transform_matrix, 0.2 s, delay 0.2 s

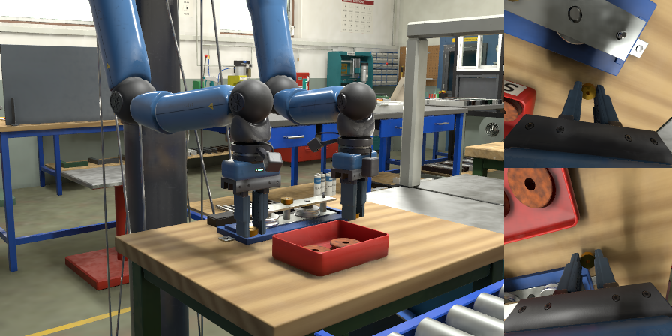R 486 -128 920, 0 0 -100, -5 -100 0, 24. L 498 123 914, 0 0 -100, -19 98 0, 23. Base. Camera 1235 -698 1191, -78 60 -17, 61 80 0
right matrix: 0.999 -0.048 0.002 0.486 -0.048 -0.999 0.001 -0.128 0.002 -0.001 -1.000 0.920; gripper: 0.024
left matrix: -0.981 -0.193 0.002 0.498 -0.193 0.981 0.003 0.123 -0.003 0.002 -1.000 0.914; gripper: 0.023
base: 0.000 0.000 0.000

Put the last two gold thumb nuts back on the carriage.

right matrix: 0.997 0.075 -0.004 0.432 0.075 -0.997 -0.002 -0.096 -0.004 0.001 -1.000 0.964; gripper: 0.013
left matrix: -0.535 -0.845 0.000 0.469 -0.845 0.535 0.004 0.124 -0.003 0.002 -1.000 0.950; gripper: 0.012
